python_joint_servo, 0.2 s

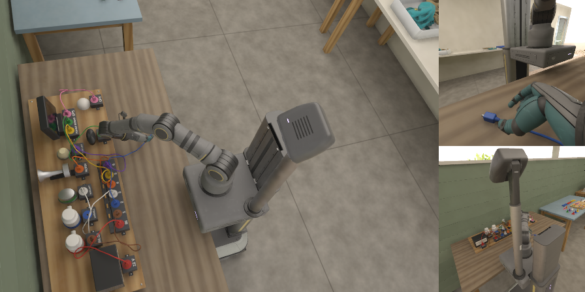R joints 48 70 14 63 -37 103 -137, 271 -334 43, -58 -45 -68, -61 80 -1, 16, tips 13 19 104, 13 60 105, 5 36 63. Torso joints 578. Base. Camera 480 496 1556, -30 -39 -87, -93 32 17
arm.servo_j([0.838, 1.219, 0.242, 1.092, -0.652, 1.803, -2.387])
arm.gripper.move(0.016)
arm.move_thumb(0.013, 0.019, 0.104)
arm.move_index(0.013, 0.060, 0.105)
arm.move_middle(0.005, 0.036, 0.063)
torso.move(0.578)
base.move(0.000, 0.000, 0.000)

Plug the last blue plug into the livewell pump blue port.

arm.servo_j([0.871, 1.215, 0.220, 1.165, -0.698, 1.707, -2.409])
